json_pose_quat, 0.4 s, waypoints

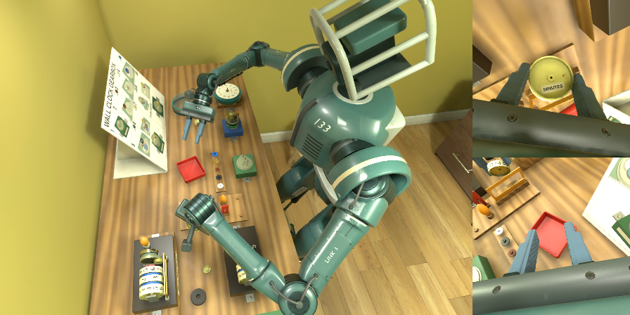R 456 -173 117, 40 71 -57, 87 -49 0, 36. L 478 122 64, 11 -31 -95, 77 -58 28, 57. Base. Camera 448 543 912, -13 -60 -79, -98 18 2
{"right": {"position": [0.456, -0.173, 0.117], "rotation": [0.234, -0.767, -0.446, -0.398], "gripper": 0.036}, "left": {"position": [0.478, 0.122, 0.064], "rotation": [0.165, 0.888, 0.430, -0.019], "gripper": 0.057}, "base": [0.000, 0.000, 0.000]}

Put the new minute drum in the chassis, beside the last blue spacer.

{"right": {"position": [0.456, -0.173, 0.188]}, "left": {"position": [0.477, 0.122, 0.135], "rotation": [0.164, 0.888, 0.429, -0.019], "gripper": 0.052}}
